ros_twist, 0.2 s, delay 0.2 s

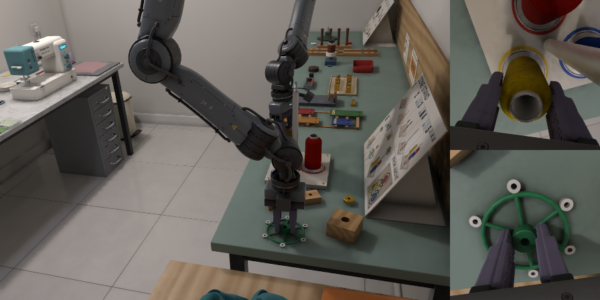R 218 -269 20, 0 0 -100, 100 3 0, 27. L 170 88 97, 13 -7 -99, -44 -90 0, 49. Base. Camera 347 -1099 688, -28 84 -47, 96 28 -7

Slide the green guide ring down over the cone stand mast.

right_twist: {linear: {x: 0.000, y: 0.000, z: 0.012}, angular: {x: 0.00, y: 0.00, z: 0.00}}
right_gripper: {position: 0.020}
left_twist: {linear: {x: -0.003, y: 0.004, z: 0.007}, angular: {x: 0.00, y: 0.00, z: 0.00}}
left_gripper: {position: 0.062}
cmd_vel: {linear: {x: 0.000, y: 0.000}, angular: {z: 0.00}}
